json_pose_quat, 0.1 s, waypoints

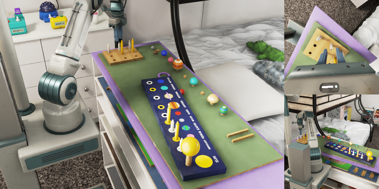R 470 450 100, -1 0 -100, 78 62 -1, 29. Base. Camera -49 -999 754, 34 76 -56, 91 -42 -1
{"arm": {"position": [0.470, 0.450, 0.100], "rotation": [0.003, -0.434, -0.901, 0.002], "gripper": 0.029}, "base": [0.000, 0.000, 0.000]}

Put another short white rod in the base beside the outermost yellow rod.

{"arm": {"position": [0.470, 0.450, 0.098], "rotation": [0.004, -0.437, -0.899, 0.003]}, "base": [0.000, 0.000, 0.001]}
